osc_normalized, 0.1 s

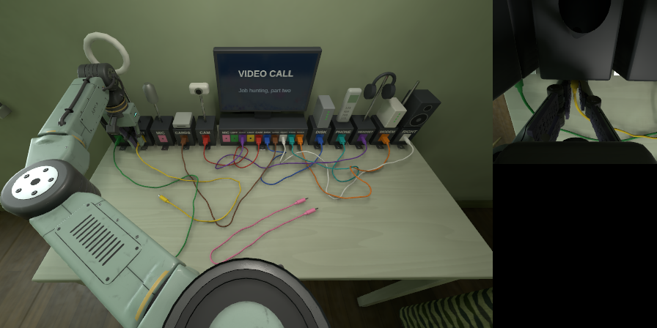R 781 390 52, 6 0 -100, 2 -100 0, 10. Base. Head 0 50. Camera 233 0 573, 65 0 -76, 0 -100 0

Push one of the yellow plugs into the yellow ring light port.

[-0.001, -0.005, 0.003, 0.015, -0.023, 0.003, 0.66, 0.000, 0.000, 0.000, 0.000, 0.000]
